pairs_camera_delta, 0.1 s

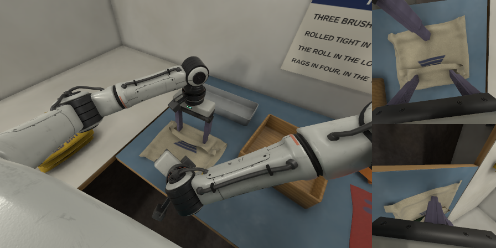R -39 126 562, -15 0 99, -71 -69 -11, 0. L 24 35 629, 0 67 74, -84 -39 36, 100. Base. Head 25 48. Camera 522, 0 -67 -74

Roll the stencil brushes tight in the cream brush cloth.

R: position x=+0 y=+1 z=+1 rotation rx=-0.3 ry=+0.0 rz=+0.0 | L: position x=+5 y=-5 z=+6 rotation rx=+0.0 ry=-0.1 rz=+0.1 | head pan=+0.1 tilt=+0.0
